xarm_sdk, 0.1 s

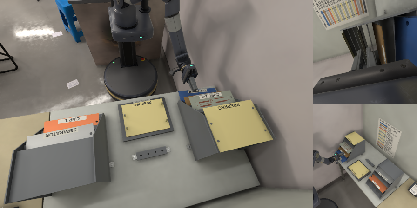R 682 271 143, 100 0 -1, -1 0 -100, 12. Base. Camera 1041 -71 798, -42 17 -89, 22 97 8
arm.set_servo_cartesian([681.6, 271.2, 143.3, -90.3, -0.2, -89.7])
arm.set_gripper_position(93)
base.move(0.0, 0.0, 0.0)

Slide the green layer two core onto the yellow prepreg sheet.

arm.set_servo_cartesian([695.0, 314.9, 151.1, -90.2, -0.3, -89.6])
